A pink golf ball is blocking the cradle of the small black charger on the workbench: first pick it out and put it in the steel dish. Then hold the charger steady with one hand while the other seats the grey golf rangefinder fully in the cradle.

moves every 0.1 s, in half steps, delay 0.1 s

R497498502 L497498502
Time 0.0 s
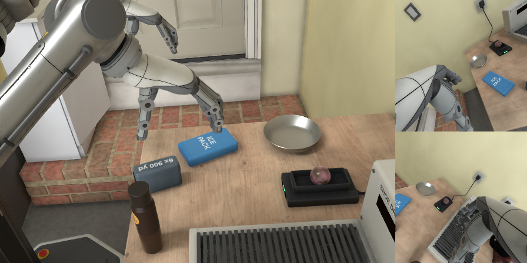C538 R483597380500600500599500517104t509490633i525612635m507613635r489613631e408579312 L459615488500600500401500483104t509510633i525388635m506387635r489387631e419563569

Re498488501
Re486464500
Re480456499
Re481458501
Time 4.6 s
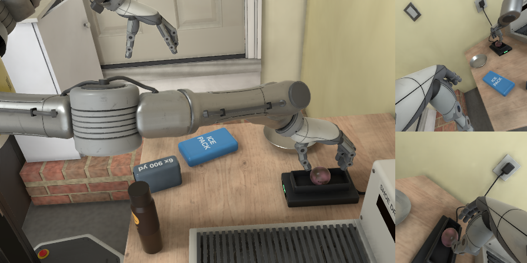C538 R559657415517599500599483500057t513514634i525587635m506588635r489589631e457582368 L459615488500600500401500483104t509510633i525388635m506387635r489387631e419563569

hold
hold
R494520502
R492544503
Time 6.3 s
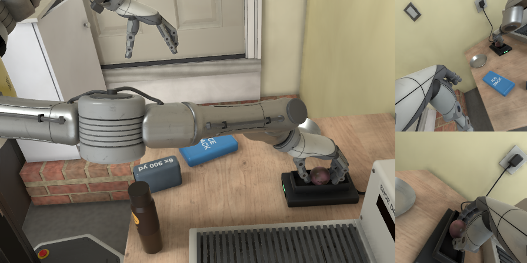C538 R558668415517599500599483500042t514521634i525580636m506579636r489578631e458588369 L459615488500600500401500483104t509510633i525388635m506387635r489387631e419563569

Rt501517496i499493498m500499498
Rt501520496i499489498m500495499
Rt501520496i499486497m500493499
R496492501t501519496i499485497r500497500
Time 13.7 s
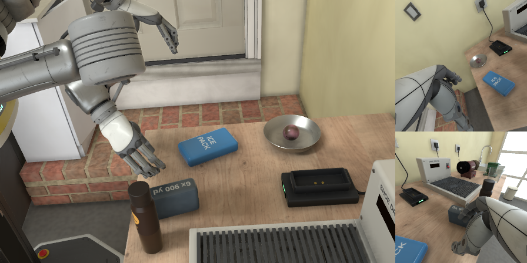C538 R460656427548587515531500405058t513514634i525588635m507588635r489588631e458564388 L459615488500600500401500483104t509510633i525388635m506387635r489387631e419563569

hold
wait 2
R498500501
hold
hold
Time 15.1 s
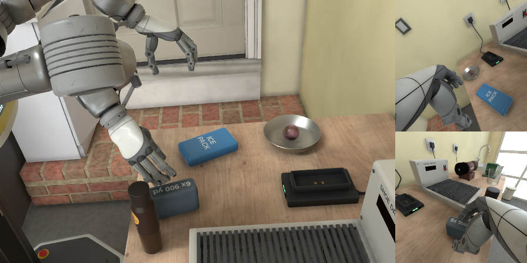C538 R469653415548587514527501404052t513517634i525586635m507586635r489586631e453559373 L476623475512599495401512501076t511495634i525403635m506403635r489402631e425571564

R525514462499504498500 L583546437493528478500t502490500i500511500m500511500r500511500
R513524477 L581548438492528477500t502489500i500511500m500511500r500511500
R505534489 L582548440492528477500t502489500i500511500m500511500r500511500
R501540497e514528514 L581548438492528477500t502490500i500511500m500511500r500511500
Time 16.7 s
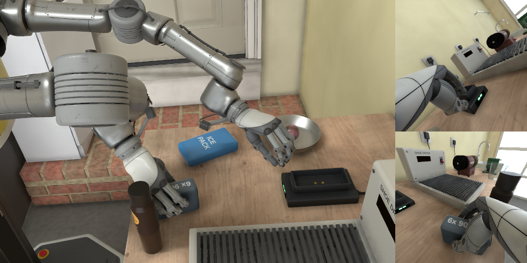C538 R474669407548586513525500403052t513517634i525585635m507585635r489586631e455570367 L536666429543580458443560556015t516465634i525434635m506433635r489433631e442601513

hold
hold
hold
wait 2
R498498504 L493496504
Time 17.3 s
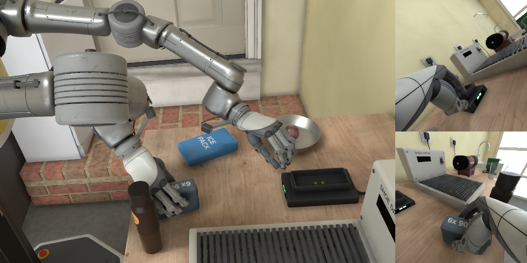C538 R474668407548586513525500403052t513517634i525585635m507585635r489586631e455570367 L537668428543579456444561556015t516465634i525433635m506433635r489433631e441603510

hold
L492496503
hold
L494498502
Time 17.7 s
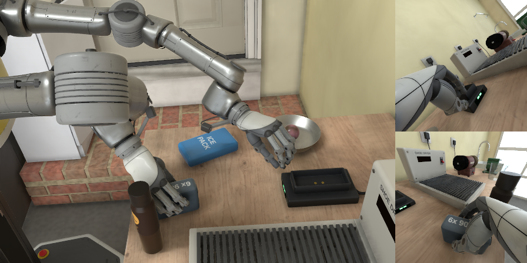C538 R474668408549586513525500403052t513517634i525585635m507585635r489586631e455570367 L536668428543579456444562556015t516465634i525433635m506433635r489433631e441603511

Ri500499500m500499500r500499500
Rt501504500i500496500m500496500r500496500 L496508501
Ri500495500m500495500r500495500 L497522499
R497500502t501504500i500495500m500495500r500495500 L497528499
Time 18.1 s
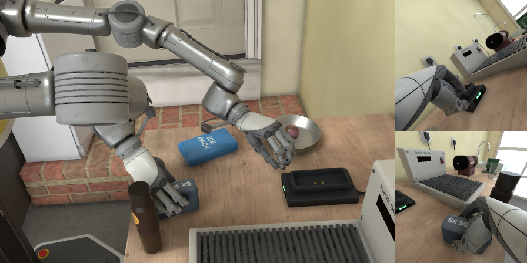C538 R474668408549586513525500403049t513518634i525583635m507583635r489584631e455570367 L536669428543579456444561556015t516465634i525433635m506433635r489433631e441603510

Rt501504500i500495500m500495500r500495500 L497526499
Ri500495500m500495500r500495500 L497518499
Rt500499500i500495500m500499500r500495500 L498512501
Rt500509499i499495499m500498499r500498500 L497506502
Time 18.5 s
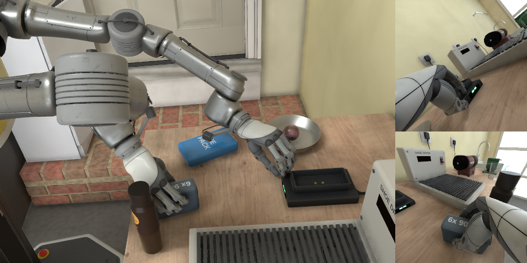C538 R474669408549586513525500403041t514521634i525578636m507578636r489578632e455570368 L537675428543579456445562556015t516465634i525433635m506433635r489433631e440608506

Rt502526494i499488497m500494498r500497499
Rt504540487i498482494m500490496r500495499
R498498501t504539487i498480494m500489497r500494498
Rt504539486i498478493m499487496
Rt504539486 Lm500501501
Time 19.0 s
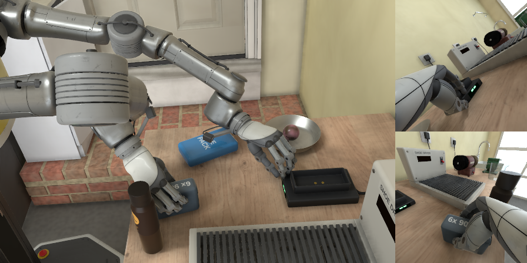C538 R474669408548587513525500403038t514523634i524577635m507577635r489577631e455570368 L537675428543579456444562556015t516465634i525433635m506433635r489433631e440609505

R498480501t504539486
R497454502500502500500t504539486
R497422502503504501500t504539486 Lm500501500
R498398501503506501500t504539486
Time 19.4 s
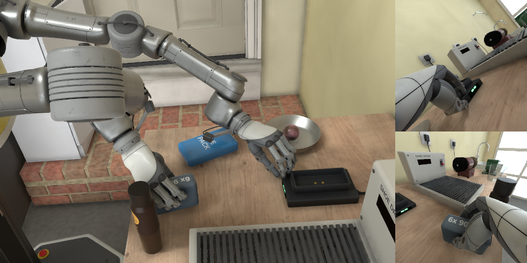C538 R474663408549587513525501403038t514523634i524577635m506577635r489577631e454567366 L537675428544579456445562556015t516465634i525433635m506433636r489433631e440608505

R511386502503506501500t504539486e458422466
R531384503506508501500t504539486r500495499e453428466
R564414505506508501500t503539486e468456473
R599452508506508501500t503539486e490490492
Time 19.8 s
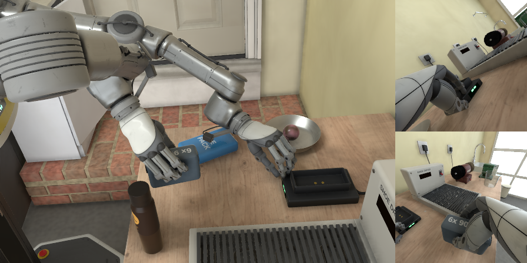C538 R478640408549586513519504402038t514523634i524577635m506577635r489577631e445552359 L537675428544579456445562556015t516465634i525433635m506433636r489433631e440609505

R624484508504508499500t503539486e511512509
R629498510504508499500t503539486i499478494e522524522
R628504508506508498500t503539486e527530530
R625506507506506498500t503539486e531536535
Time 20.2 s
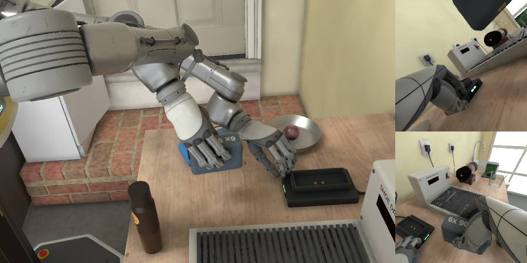C538 R504637409548587513513508401038t514523634i525577635m506577635r489577631e445552360 L537675427544579456445562556015t516465634i525433635m506434635r489433631e440609505

R625504507506506498500t503539486e535538544
R627504509505508497500t503539486
R627506509505508497500t503539486
R627506509504508499500t503539486
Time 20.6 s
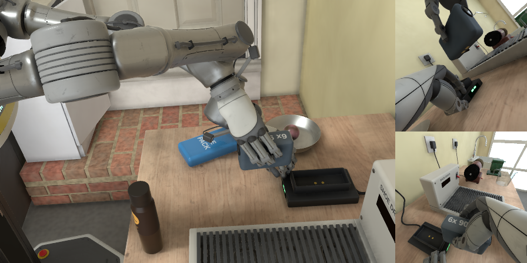C538 R528638410548586514509512401038t514523634i525577635m506577635r489578631e452559368 L537675427544579456445562556015t516465634i525433635m506433635r489433631e440608505

R624512508504508499500t503539486 Lm500501499
R619522509505506497500t503539486
R589542507504506495500t503539486
R551560504502506496500t503539486
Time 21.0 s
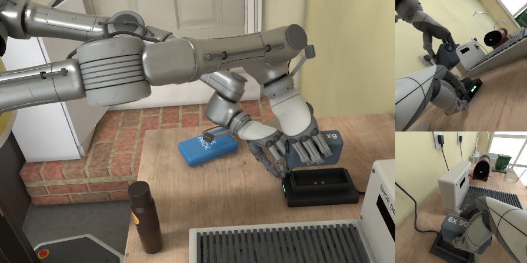C538 R555641412548586515503515401038t514523634i525577635m506577635r489578631e459572384 L537675427544579456445562556015t516465634i525433635m507433635r489433631e440609505

R518560502502504496500t503539486 L492498503
R501546502t503539486 Lm500502500
R494526502502502499500t502539486
Rt502539486 Lm500502500
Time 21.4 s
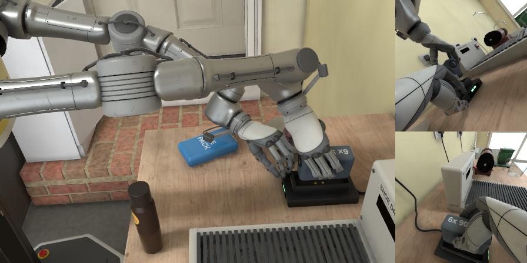C538 R562654412550585515500517402038t514523634i525577635m506577635r489578631e462583392 L537675427544579456445562556015t516465634i525433635m507433635r489433631e440608506

Rt502539486m500488497 Lm500502500
Rt502539486
R496498501t502539486
Rt502539486
Rt502539486
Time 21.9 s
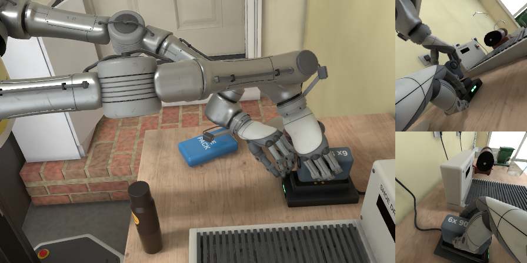C538 R562654412550585515499518402038t514523634i525577635m507577635r489578631e462584393 L537675428544579456444562556015t516465634i525433635m507433636r489433631e440608506

Rt502539486
Rt502539486
R493494500t502539486
Rt502539486
Rt502539486
Rt502539486
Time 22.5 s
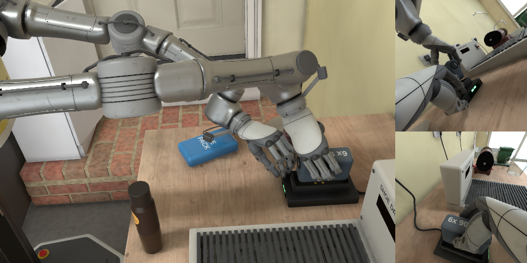C538 R562654412550585515499518402038t514523634i525577635m507577635r489578631e462584392 L537675428544579456445562556015t516465634i525433635m507433636r489433631e440608506

Rt502539486
Rt502539486 Lm499503499
Rt502539486 L494504502
Rt502539486 L492506503
Rt502539486 L493506504
Rt502539486
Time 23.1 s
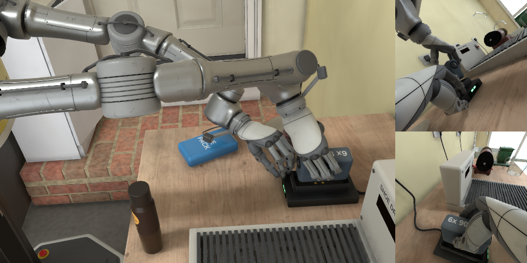C538 R562654412550585515499518402038t514523634i525577635m507577635r489578631e462584393 L537675427544579456445562556016t516465634i525433635m506432635r489433631e440609505

R497498502t502539486 Lm501504499
Rt502539486
R497498502t502539486
R495502503t502539486
R494504506499500503500t502539486 Lm500505500
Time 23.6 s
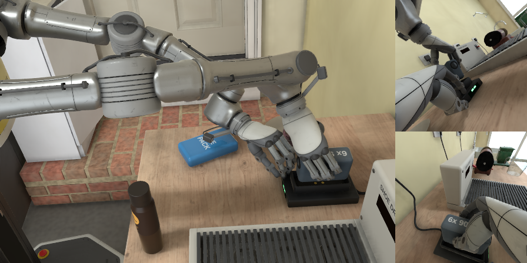C538 R562654412550585515499518402038t514523634i525577635m507577635r489578631e462584393 L537675428544578456445562556016t516465634i525433635m507432635r489433631e440609505

R496506505t502539486
R497506502t502539486
R496506498t502539486 Lm499505499
R497504495t502539486
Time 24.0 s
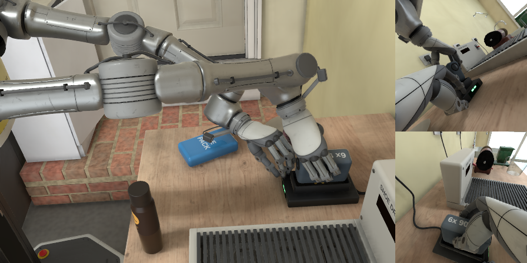C538 R562656413549586515499518402038t514523634i525577635m507577635r489578631e462586394 L537675428544578456445562556016t516465634i525433635m507433636r489433631e440609505

R496502501494500499500t502539486
R496502508487500499500t502539486
R496504512483500500500t502539486 Lm500506499
R496506512483500500500t502539486
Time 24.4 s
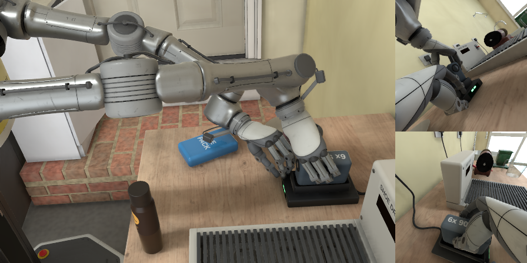C538 R562657413549586510499512401038t514523634i525577635m507577635r489578631e462587396 L537675428544578456445562556016t516465634i525433635m506433636r489433631e440609505

R495508511484500501500t502539486 Lm500506498
R497510509484500501500t502539486
R494512506t502539486
R494514502t502539486
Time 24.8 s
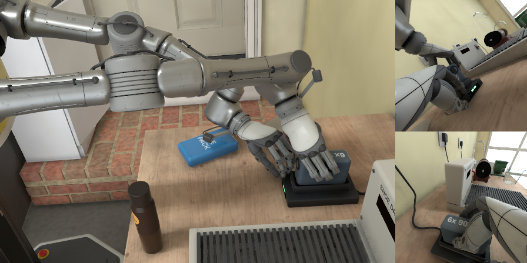C538 R562659415549587501500501400038t514523634i525577635m507577635r489578631e462590405 L537675428544578456445562556016t516465634i525433635m507433636r489433631e440609505

R494514499t502539486
R496514501t502539486 Lm499507498
R496514501t502539486 L494506502
R494514499t502539486i497478493
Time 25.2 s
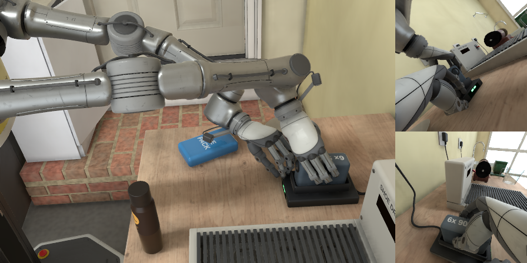C538 R562661415549587501499501400038t514523634i525577635m507577635r489578631e462592406 L537675428544578456445562556016t516465634i525433635m506433636r489433631e440609505

R494516499t502539486
Rt502539486
R496514501t502539486 Lm501508497
R496514501498500501500t502539486
